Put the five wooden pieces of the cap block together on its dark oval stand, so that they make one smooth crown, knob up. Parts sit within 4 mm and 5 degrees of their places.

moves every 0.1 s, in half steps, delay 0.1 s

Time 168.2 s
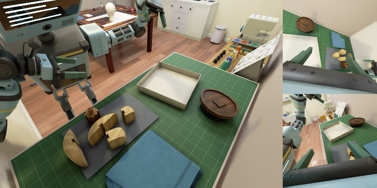C546 R436575363571542556562501421110e354612312 L519553429522559423423461449110e492586509

hold
B499502499
B498507495
B497514489
B495520484
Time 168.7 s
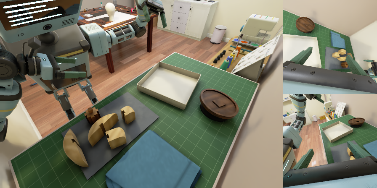C546 R436575364572542555561501420110e354612315 L520553429520559422422462450110e495586510

B493525480
B493530477
B492533475
B492534474
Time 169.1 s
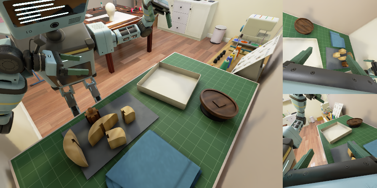C546 R439575370576542550555501417110e354612325 L528553428515559421419461455110e508586510

B492533474
B492531475
B493528477
B494524481
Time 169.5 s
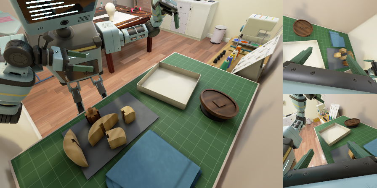C546 R443575375579542544548501413110e354612337 L536553426509559420416461462110e522586510

B495519485
B497512490
B499505496
hold
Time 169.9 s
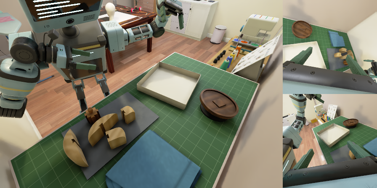C546 R445575377581542541546501411110e354612342 L539553426506559420415461465110e528586509

hold
hold
hold
hold
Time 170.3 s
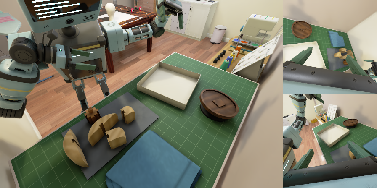C546 R445575377581542542546501411110e354612342 L539553425506559420415461465110e528586509

hold
R492516509507496501500
R485534519514490501500
R474548528522484502500
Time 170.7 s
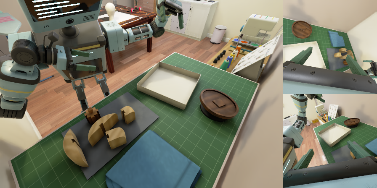C546 R444577378579541545548504412110e354613342 L539553425506559420415461465110e528586509

R467556535527480502500
R463558539530480501500
R460554540530480501500
R458550538531482500500
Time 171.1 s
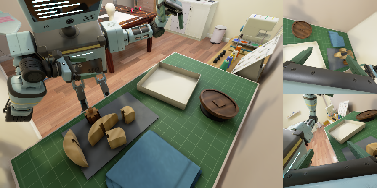C546 R435591387570529565561524424110e347633350 L539553425506559420415461465110e528586509

R457546537533484498500
R454540535533484498500
R455536533533484498500
R455532530533486498500
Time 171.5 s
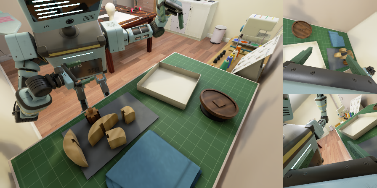C546 R426599394563513577568538438110e340645358 L539553425506559420415461465110e528586509

R454530527534488497500
R457528524534490497500
R457526521535492498500
R456524519535494498500
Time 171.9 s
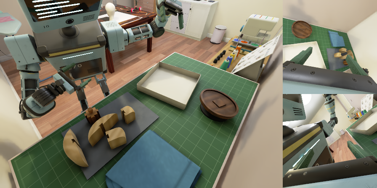C546 R416605400556490582574551455110e331658372 L539553425506559420415461465110e528586509

R459524516535496498500
R461522512535496498500
R461522507535498498500e460526584
R462524505535500498500
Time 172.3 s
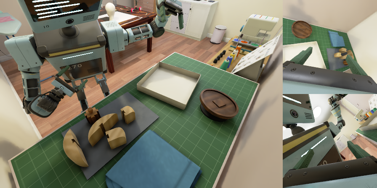C546 R407610403554467578576560473110e320666388 L539553425506559420415461465110e528586509

R463524504535500498500
R465524502536502501500
R464526499536504501500
R464528499536504501500
